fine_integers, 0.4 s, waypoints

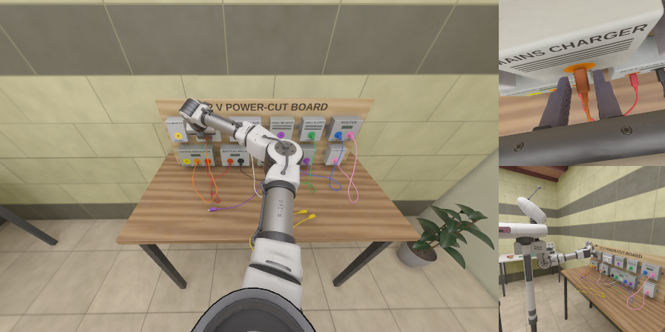R 933 244 1033, 60 5 -80, 7 -100 -1, 27. Base. Camera 255 5 1438, 76 4 -65, 6 -100 0
93255,24376,103303,-29489,-925,-9793,2729,0,0,0

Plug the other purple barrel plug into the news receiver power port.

89165,24040,105805,-29287,-1652,-9792,2729,0,-1,-1
